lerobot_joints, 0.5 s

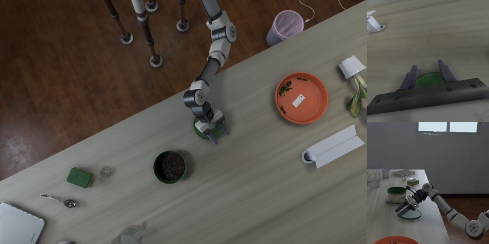R joints 5 47 64 98 3 -88 123, 757 -431 732, 79 -20 -57, -25 -97 0, 52. Torso joints 485. Camera 647 -547 1750, -5 7 -100, 81 58 0
{"j1.pos": 4.9, "j2.pos": 47.1, "j3.pos": 63.7, "j4.pos": 98.1, "j5.pos": 3.3, "j6.pos": -87.7, "j7.pos": 122.6, "grip.pos": 47, "t1.pos": 485.0}

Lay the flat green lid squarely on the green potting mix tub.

{"j1.pos": 1.5, "j2.pos": 40.4, "j3.pos": 69.7, "j4.pos": 111.9, "j5.pos": 9.2, "j6.pos": -96.9, "j7.pos": 121.4, "grip.pos": 47, "t1.pos": 484.9}
